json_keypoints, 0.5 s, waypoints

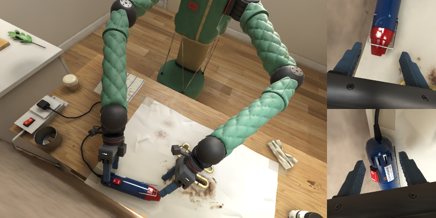R 1184 75 53, 63 27 -73, -73 -15 -67, 58. L 1135 266 65, 68 -37 -63, -72 -14 -68, 65. Camera 1215 220 669, -50 -14 -85, -45 88 12
{"right": {"points": [1108.8, 43.2, 141.3, 1212.1, 81.1, 79.6, 1155.7, 69.7, 27.2]}, "left": {"points": [1053.7, 310.3, 141.5, 1104.4, 259.6, 36.3, 1165.4, 271.7, 94.3]}}

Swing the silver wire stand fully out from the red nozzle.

{"right": {"points": [1123.1, 45.7, 128.7, 1211.0, 80.7, 52.6, 1183.4, 75.1, 27.4]}, "left": {"points": [1076.6, 298.0, 122.1, 1127.1, 247.0, 16.9, 1188.2, 259.2, 74.8]}}
